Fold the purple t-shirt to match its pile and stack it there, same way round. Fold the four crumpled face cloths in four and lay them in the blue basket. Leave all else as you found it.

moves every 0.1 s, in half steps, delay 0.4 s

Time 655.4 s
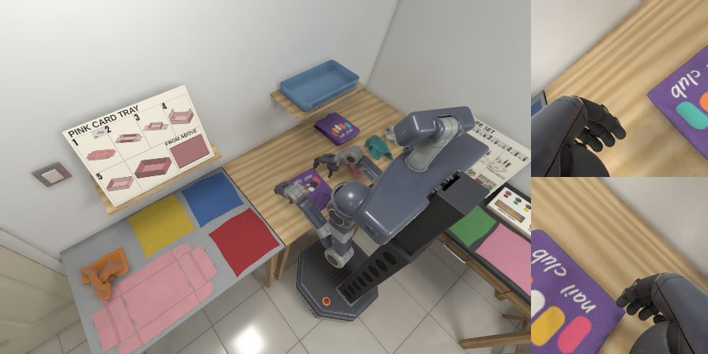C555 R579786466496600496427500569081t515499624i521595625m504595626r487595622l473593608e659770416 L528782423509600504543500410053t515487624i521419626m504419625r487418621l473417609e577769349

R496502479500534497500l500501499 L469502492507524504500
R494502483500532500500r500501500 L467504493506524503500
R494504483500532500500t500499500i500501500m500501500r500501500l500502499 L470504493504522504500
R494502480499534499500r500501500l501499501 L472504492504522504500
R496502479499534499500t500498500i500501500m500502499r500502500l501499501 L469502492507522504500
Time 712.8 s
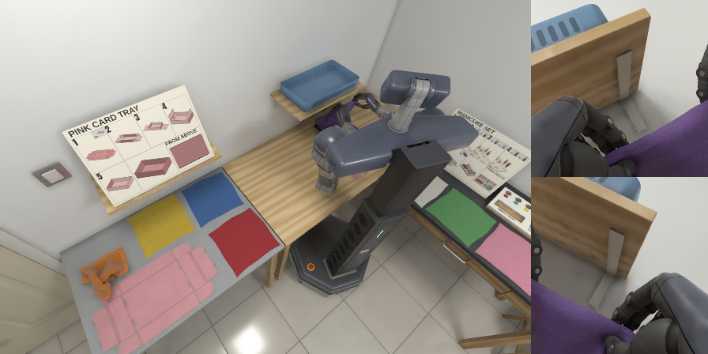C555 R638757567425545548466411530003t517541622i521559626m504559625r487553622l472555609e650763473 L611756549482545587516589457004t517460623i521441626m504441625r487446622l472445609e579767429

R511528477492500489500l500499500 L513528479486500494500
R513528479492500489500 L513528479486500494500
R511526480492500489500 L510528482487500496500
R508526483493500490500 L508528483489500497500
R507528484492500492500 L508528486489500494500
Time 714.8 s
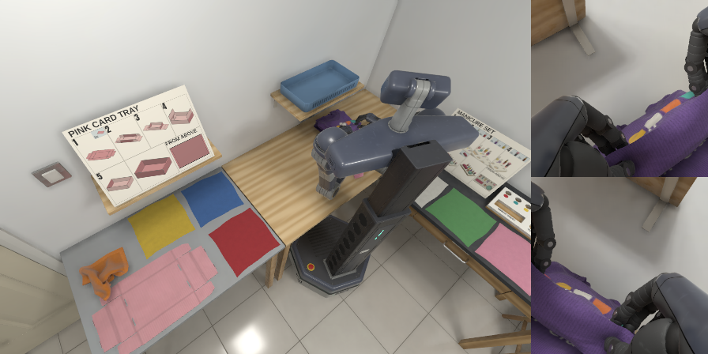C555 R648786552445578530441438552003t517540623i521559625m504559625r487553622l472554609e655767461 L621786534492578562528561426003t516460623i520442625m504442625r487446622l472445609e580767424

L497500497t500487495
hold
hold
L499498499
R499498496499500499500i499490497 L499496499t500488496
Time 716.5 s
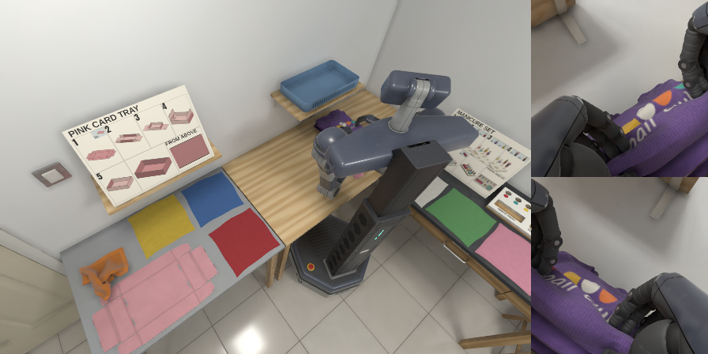C555 R650788551449582526438444555025t515526625i521566626m504566625r487566622l472568609e656768461 L623788532493582557530556422023t515472624i521434625m504435625r487434622l473432609e581767424

R501494496t500496500i500505500m500505500r500505500l500504500 L501496496499500499500t500505500i500495500m500496500r500495500l500496500
R501494496499500499500i500503500m500503500r500503500 L501494496497500497500m500497500l500497500
R501492493497498497500t501496500i500504500m500504500r500503500l500503500 L501490493496500499500t500503500i500497500m500497500r500497500l500497500
R503488489497498494500r500502500l500503500 L504486490496502499500t501503500i500497500m500497500r500497500l500497500
R506484489497500494500t500497500i500503500m500503500r500503500 L506486489494502497500
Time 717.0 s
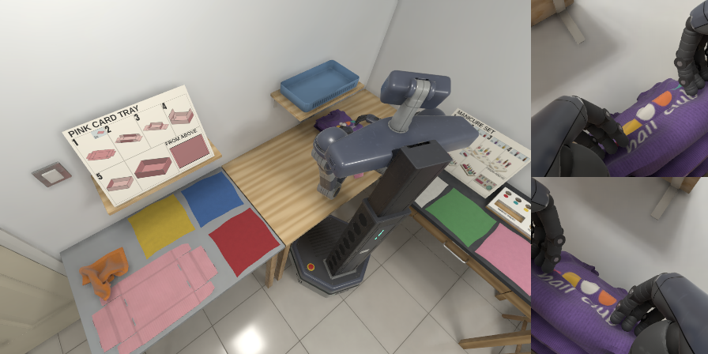C555 R650787550451584525437447556034t515522625i521571626m504571625r487572622l472574609e656768461 L623787532494583555530554421034t515478624i521429625m504428625r487428622l473426609e581767424

R507484487496500496500t500497500i500503500m500503500r500503500l500503500 L506486489494500497500t500503500i500497500m500497500r500497500l500497500
R507484487496500496500 L507484487494500497500t500502500
R506484489496500496500 L507484487494500497500
R506478486496500496500e493498507 L507478487493500499500
R507472484496500493500 L508472486493500499500
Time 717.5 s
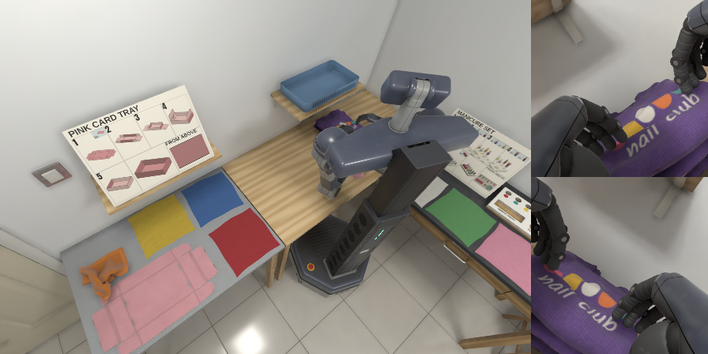C555 R651784548454586522434450557043t515518625i521576626m504576625r487577622l472578609e656768461 L624784530496586551530550419043t515482624i521424625m504424625r487423622l472422609e582767424

R507468484494500492500 L507468484492500497500
R508468486493500493500 L507470484492500497500
R508470486494500494500 L508470486493500496500
R507470484494500494500 L508470486493500496500
R507468484493500493500 L508470486492500497500
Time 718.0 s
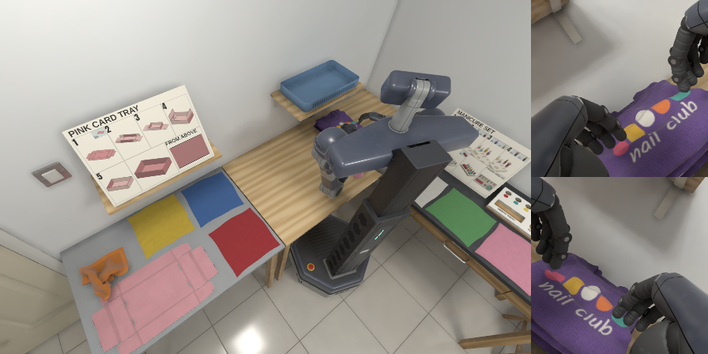C555 R654779545459589518432456559047t515516625i521578626m504578625r487578622l472580609e655767462 L627779526498589545531544416047t515484624i521422625m504422625r487422622l472420609e584766425

R507472487494500492500 L508472486492500497500
R504482490 L504482490494500497500
hold
hold
hold
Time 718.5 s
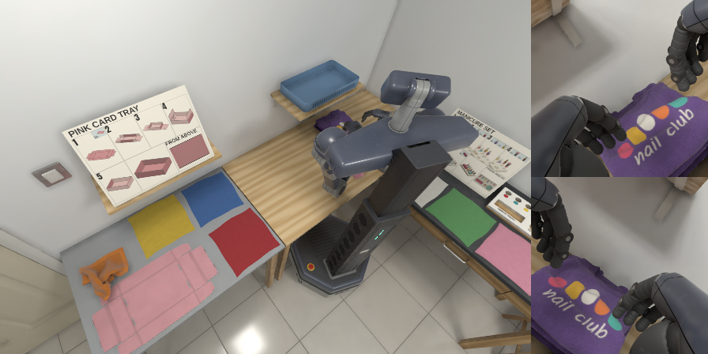C555 R656771541464593513430465562047t515516625i521578626m504578625r487578622l472580609e656766466 L630771523501592538533536413047t515484624i521422625m504422625r487422622l472420609e589764426

L499498499
hold
R497500500
hold
R499498499
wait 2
R493504504t500502500i500499500r500498500l501498500 L493504504t500498500i500503500m500503500r500503500l500503500
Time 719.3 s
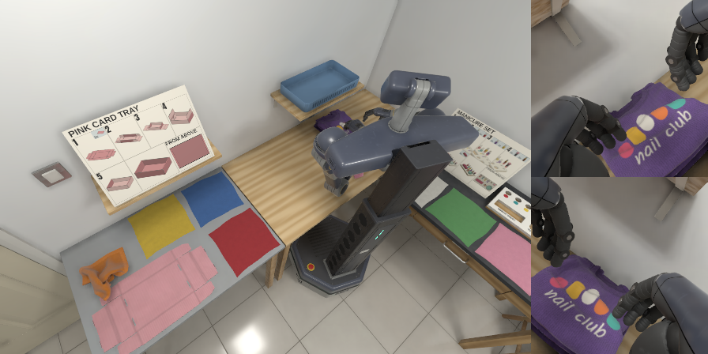C555 R657770541466593512429466562047t515516625i521578626m504578625r487578622l472580609e656766467 L630770522501593537533534412047t515484624i521422625m504422625r487422622l472420609e589764427

R487510513499500499500t500506500i500497500m500499500r500495500l501495500 L487510513499498499500t500495500i500502500m500501500r500505500l500505500
R484514516t500504500i500496500m500496500r500497500l500498500 L486514517497498500500t500497500i500503500m500503500r500503500l500503500
R487514516499500499500t500505500i500495500m500495500r500495500l500496500 L487514516497500500500t500498500m500501500r500505500l500505500
R489512514499500499500t500504500i500495500m500495500r500496500l500496500 L487514516t500493499i500505499m500503499
R486512514499500499500t500504500i500494500m500495500r500495500 L486512514499500499500t500496500i500505500m500505500r500505500l500505500
R486512514500500497500t500504500i500495500m500495500r500496500l500496500 L486512514499500499500i500505500r500504500l500504500
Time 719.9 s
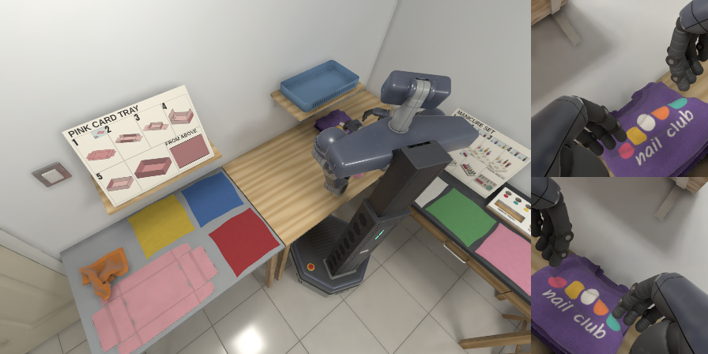C555 R655771543466593511429467562043t515519625i521576626m504578625r487575622l473577609e655766467 L628771524501593536534533412042t515481624i521424625m504424625r487425622l472423609e589764427

R486512514500500497500t500504500i500494500m500495500r500495500l500496500 L486512514499500499500t500498501m500504501r500505500l500505500
R487512516499500499500t500505500m500495500r500496500l500495500 L487512516499500499500t500497500i500504500m500504500r500504500l500504500
R487512516499500499500t500504499i500497499m500499499r500494500l500494500 L487512516499500499500t500496500i500504500m500505500r500506500l500505500
R487512516500500497500t500510497i500494498m500497499r500496500 L487512516499500499500t500496500i500504500m500505500
R486512514499500499500t500504500i500495500m500495500r500495500l500495500 L489512514499500499500t500496500i500505500m500505500r500505500l500505500
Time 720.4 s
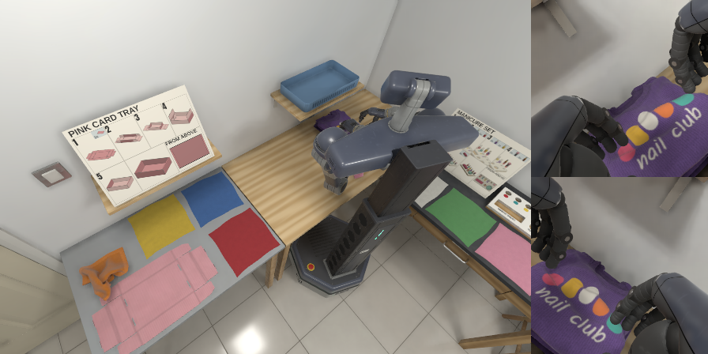C555 R652776548468594510428469562028t515525625i521567626m504569625r487568622l472571609e655765468 L625776529502594534534531411031t515476624i521430625m504429625r487432622l472430609e588764429

R486512514499500499500i500498501m500496501l500496500 L487512513499500499500t500496500i500505500m500505500
R486512514i500498501m500496501r500495500l500495500 L486512514499500499500t500496500i500505500m500505500r500505500l500505500
R487510516500500497500t500503500i500496500m500495500 L486512514497500500500t500496500i500505500m500505500
R489512514t500504500m500495500 L487514516t500496500i500505500m500505500
R487518513499502499500t500505499i500497499m500499499 L489518514t500496500
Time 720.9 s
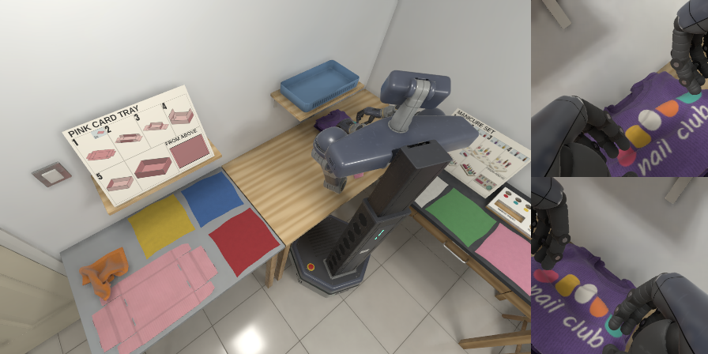C555 R648780552469595508428471563014t515533624i521561625m504563625r487561622l472563610e654765470 L622779534503595532534529411018t515470624i521437625m504437625r487439622l472437609e588764430

R489520511t500502500i500499500m500498500 L489522511t500497499m500501499
R490522510t500503499i500498499m500498499r500494500l500494500 L489522511t500491498i499504499m500502499
R489522511t501508497i500495499m500496499 L489522511t500498500i500501500m500501500r500504500l500505500
R484512518t501513496i499493498m500496499e490492516 L486514517t500495499i500503499m500502500r500506500l500506500
R480504525t501510496 L479506524t500493497i500504498m500503499l501506500
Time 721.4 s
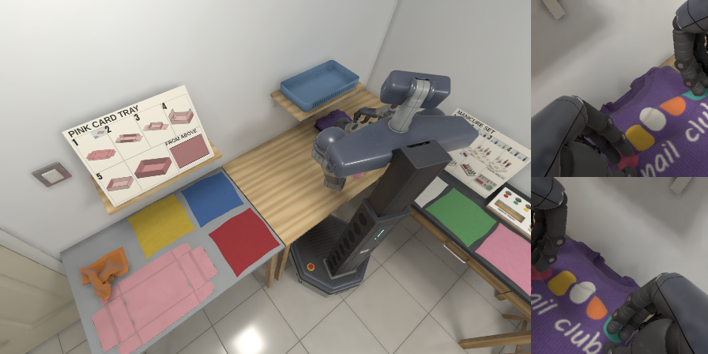C555 R645784557470595507428473564006t515537624i521556625m504559625r487558622l472560609e653764472 L619784538503595531534528410007t516465624i521443625m504443625r487443622l472440609e588764432

R477500528t500505498i500497499 L476502527t500495498i500504499r500504500l501504500
R479500527t500502500i500497499r500499500l500499500 L477500528t500499500i500501500m500501500
R479500527t500500501i500498499 L477498528t500501501
R480500528t500498501i500499500m500501501l500499500 L479500527t500501501
R479500527t500498501r500499500l500498500 L479500527t499501500
